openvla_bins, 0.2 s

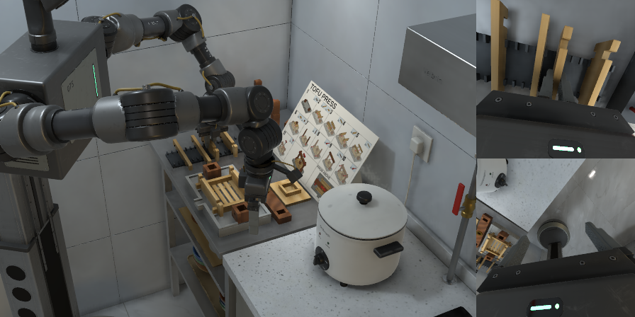R 47 127 1484, 0 83 56, -19 55 -81, 110. L -104 -55 2339, -11 66 74, 92 -22 33, 11. Base. Camera 1316, 0 -83 -56

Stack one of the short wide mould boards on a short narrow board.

128 128 128 128 128 128 255 128 116 119 128 128 128 0 128 128 128
